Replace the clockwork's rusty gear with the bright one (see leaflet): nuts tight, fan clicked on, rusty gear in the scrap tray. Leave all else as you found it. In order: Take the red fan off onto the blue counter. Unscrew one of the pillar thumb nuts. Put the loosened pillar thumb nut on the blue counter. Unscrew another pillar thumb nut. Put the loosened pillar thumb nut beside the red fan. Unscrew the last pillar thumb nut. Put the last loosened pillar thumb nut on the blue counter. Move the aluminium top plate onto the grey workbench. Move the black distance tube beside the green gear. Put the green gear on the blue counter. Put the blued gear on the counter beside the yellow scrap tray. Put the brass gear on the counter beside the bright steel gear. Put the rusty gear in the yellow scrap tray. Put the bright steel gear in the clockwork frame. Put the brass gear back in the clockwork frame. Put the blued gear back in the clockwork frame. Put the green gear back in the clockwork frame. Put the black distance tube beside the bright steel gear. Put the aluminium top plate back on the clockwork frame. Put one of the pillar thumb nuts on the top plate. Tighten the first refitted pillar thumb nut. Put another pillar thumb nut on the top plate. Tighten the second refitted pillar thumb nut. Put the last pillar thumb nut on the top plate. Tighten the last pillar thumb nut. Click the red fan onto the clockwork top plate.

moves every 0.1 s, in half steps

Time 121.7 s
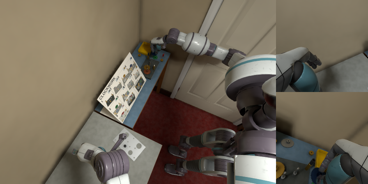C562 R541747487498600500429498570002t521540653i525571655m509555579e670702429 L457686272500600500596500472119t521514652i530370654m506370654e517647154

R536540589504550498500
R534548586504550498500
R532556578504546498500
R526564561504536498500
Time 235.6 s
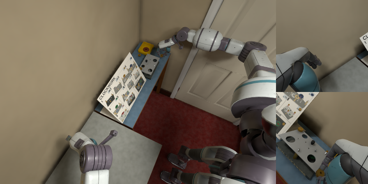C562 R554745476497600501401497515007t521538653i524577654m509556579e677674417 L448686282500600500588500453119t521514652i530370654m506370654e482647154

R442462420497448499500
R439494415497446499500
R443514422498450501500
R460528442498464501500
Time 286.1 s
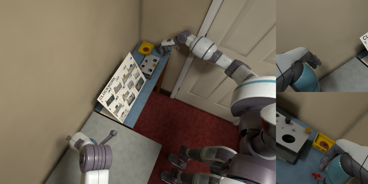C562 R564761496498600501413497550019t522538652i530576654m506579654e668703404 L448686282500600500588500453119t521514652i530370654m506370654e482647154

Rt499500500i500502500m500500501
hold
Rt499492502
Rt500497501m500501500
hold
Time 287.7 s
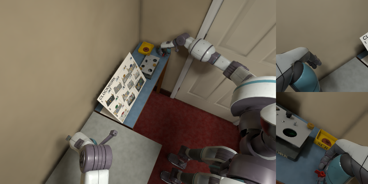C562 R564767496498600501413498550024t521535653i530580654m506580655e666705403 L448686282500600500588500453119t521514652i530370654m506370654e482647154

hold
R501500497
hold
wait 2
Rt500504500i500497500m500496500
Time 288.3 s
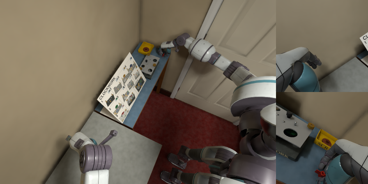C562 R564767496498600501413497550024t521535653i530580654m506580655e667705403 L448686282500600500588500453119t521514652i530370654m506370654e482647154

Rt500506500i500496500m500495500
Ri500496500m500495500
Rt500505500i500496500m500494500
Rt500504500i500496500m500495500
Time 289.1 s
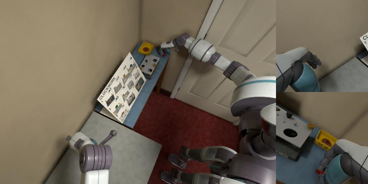C562 R564767496498600501413497550005t521544654i530571655m506569656e667705403 L448686282500600500588500453119t521514652i530370654m506370654e482647154

Rt501506498i500498499m500497498
Rt501511497i500497498m500496498
Rt501509498
hold
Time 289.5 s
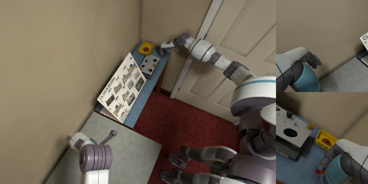C562 R564767496498600501413498550004t522545653i530571654m506569655e667705403 L448686282500600500588500453119t521514652i530370654m506370654e482647154

Rt500507498
hold
hold
R497478499
R493456495
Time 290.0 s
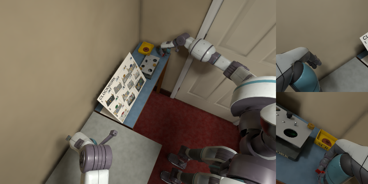C562 R564765496498600501414498550004t522545653i530571654m505569655e667704403 L448686282500600500588500453119t521514652i530370654m506370654e482647154

R480434484500502500500
R465428469
R446430458500502500500t500508498i499495499
R434444449500502500500t500509497i499495498
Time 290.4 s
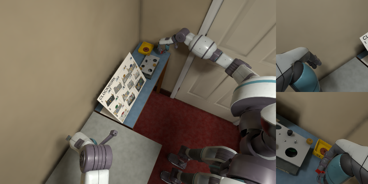C562 R558752491498600502414497551004t522545653i530571654m505569655e668701405 L448686282500600500588500453119t521514652i530370654m506370654e482647154

R425462440t500510497i499494498m501496498
R421470438498502501500i500494498
R421480438498504501500
R426490442m500495498
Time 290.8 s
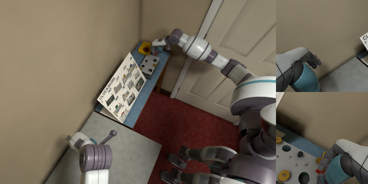C562 R540744477498600501415497553003t522546653i530570654m506569655e661704406 L448686282500600500588500453119t521514652i530370654m506370654e482647154

R441502452500502500500
R461508469
R482506483
R495502496t500507498i500497499m500496498
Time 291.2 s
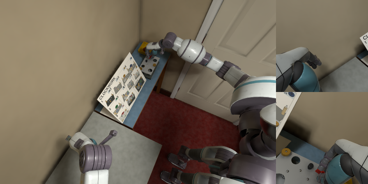C562 R531745470498600501416498554003t522546653i530570654m506569655e655707405 L447686282500600500588500453119t521514652i530370654m506370654e482647154

hold
hold
hold
R502502499
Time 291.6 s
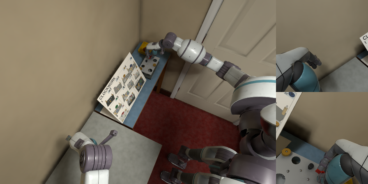C562 R531745470498600501416497554003t522546653i530570654m505569655e655707405 L448686282500600500588500453119t521514652i530370654m506370654e482647154

R504504498
R502508499
R500512500
R500518500
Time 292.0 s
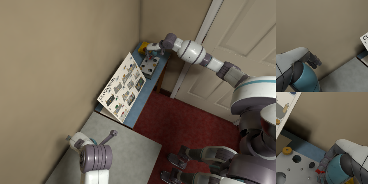C562 R531747469498600501416497554003t522546653i530570654m505569655e656708404 L448686282500600500588500453119t521514652i530370654m506370654e482647154

R500520500
R500514500
hold
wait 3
Rt499510497i499494498m501496498
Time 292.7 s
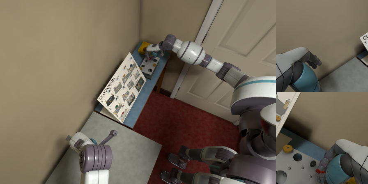C562 R531749469498600501416497554003t522545653i530570654m505568655e656709404 L448686282500600500588500453119t521514652i530370654m506370654e482647154

Rt501521492i499487494m501492496
R500508500t503534485i499478490m501487494
R500516500t504537482i499477489m501486493
R500522500t502530487i500482493m501489495
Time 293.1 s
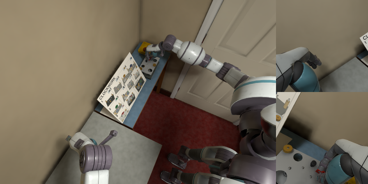C562 R531749469498600502416497554001t522547653i530568653m506568654e656709403 L448686282500600500588500453119t521514652i530370654m506370654e482647154

R500528500t502533485i498481492m501488494
Rt502537482i496480490m501486493
Rt504539480i497478489
R502524499
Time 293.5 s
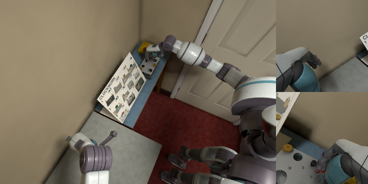C562 R531750470497600502416497554000t524547653i537566653m507567653e655709403 L448686281500600500588500453119t521514652i530370654m506370654e482647154

Ri492481490
Ri495479490
hold
hold
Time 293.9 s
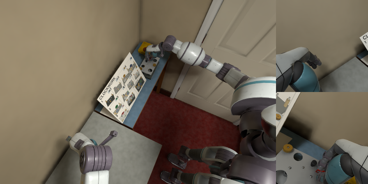C562 R531750469497600502416497554000t524548652i533567653m507568653e655709403 L448686281500600500588500453119t521514652i530370654m506370654e482647154

R500516500
R501508502
R501500502
R501494502
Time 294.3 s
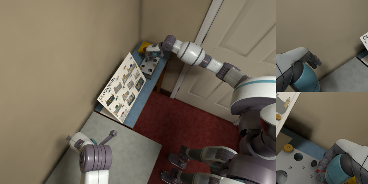C562 R531750469498600501416497554000t524548652i532567653m507568654e656709403 L448686282500600500588500453119t521514652i530370654m506370654e482647154

R501492502
hold
hold
hold
hold
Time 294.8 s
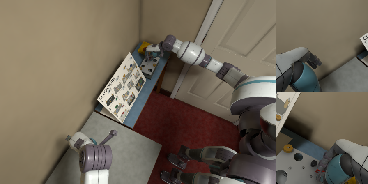C562 R531750469498600501416497554000t525548652i532567654m507568654e656709404 L447685282500600500588500453119t521514652i530370654m506370654e482647154

R501496502
R501500502
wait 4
Rt501520492i498488495m500492496
Rt499500500i500499500m500499500
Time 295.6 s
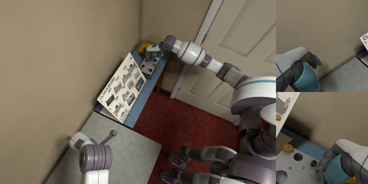C562 R531750469498600501416497554000t525548652i532567654m506568654e656709403 L448686282500600500588500453119t521514652i530370654m506370654e482647154

Rt500499500i500501500m500501500
hold
Rt500501499i500501499m500501499
Rt500500499i500501500m500501500
Rt499496500i500505500m500505500
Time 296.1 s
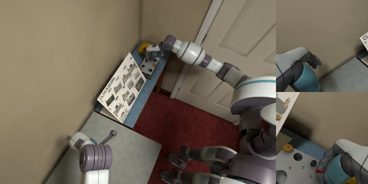C562 R531750469498600501416497554005t525545652i532570654m506571654e656709404 L448686282500600500588500453119t521514652i530370654m506370654e482647154

Rt497491500i499510500m500511500
Rt497487501i499512501m500512500
Rt498488501i499513501m500511500
Rt499491501i499509501m500508501
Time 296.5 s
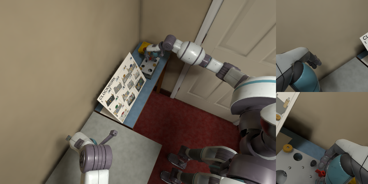C562 R531750469498600501416497554030t522533653i531583654m506583654e656709404 L448686282500600500588500453119t521514652i530370654m506370654e482647154

Rt499495500i499505500m500505500
hold
hold
hold
hold
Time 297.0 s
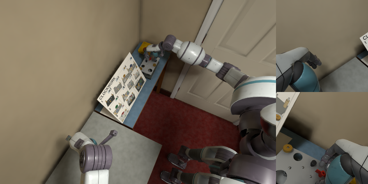C562 R531750469498600501416497554040t522528653i530588654m506588654e656709404 L448686282500600500588500453119t521514652i530370654m506370654e482647154

R500492500
R502478499
R503456494
R511438483
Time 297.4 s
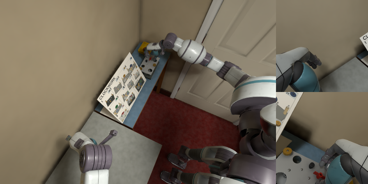C562 R532745469498600501416497554040t521528653i530588654m506588654e656707405 L448686282500600500588500453119t521514652i530370654m506370654e482647154

R522430468
R531434452e541486496
R539442441
R544450434
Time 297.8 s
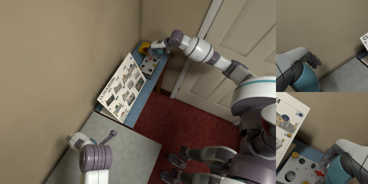C562 R538731459497600502416497554040t521528653i530588654m506588654e665704404 L448686282500600500588500453119t521514652i530370654m506370654e482647154

R541464437
R532476449
R520486469
R509496486
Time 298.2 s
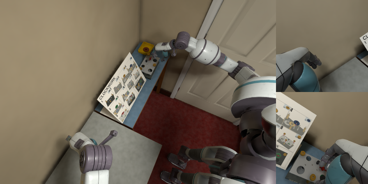C562 R545725448497600502416497554040t521528653i530588654m506588654e673703401 L448686282500600500588500453119t521514652i530370654m506370654e482647154

hold
hold
hold
hold
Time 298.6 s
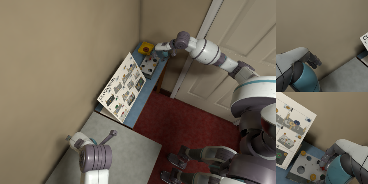C562 R545725448498600501416497554040t521528653i530588654m506588654e673702401 L448686282500600500588500453119t521514652i530370654m506370654e482647154

hold
hold
hold
hold
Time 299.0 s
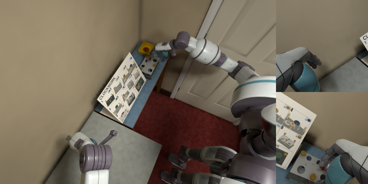C562 R545725448498600501416497554040t521528653i530588654m506588654e673702402 L448686282500600500588500453119t521514652i530370654m506370654e482647154

hold
hold
hold
hold
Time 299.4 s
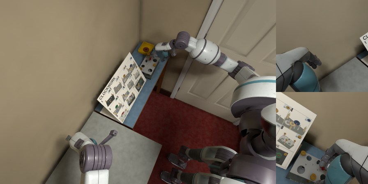C562 R545725448498600501416497554040t521528653i530588654m506588654e673702402 L448686282500600500588500453119t521514652i530370654m506370654e482647154

done
